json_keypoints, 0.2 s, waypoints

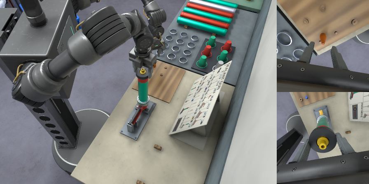R 448 -36 338, 0 0 -100, 88 -48 0, 65. L 512 308 99, 0 0 -100, -94 -34 0, 44. Base. Camera 472 -694 1109, -4 58 -82, 100 4 -2
{"right": {"points": [448.7, -36.5, 458.3, 411.0, -16.1, 338.4, 486.0, -56.6, 338.2]}, "left": {"points": [512.2, 308.1, 219.4, 481.6, 297.2, 99.5, 542.2, 318.8, 99.4]}, "base": [0.0, 0.0, 0.000]}

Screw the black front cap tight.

{"right": {"points": [448.8, -36.5, 459.2, 428.7, -3.2, 339.3, 468.6, -69.4, 339.1]}}
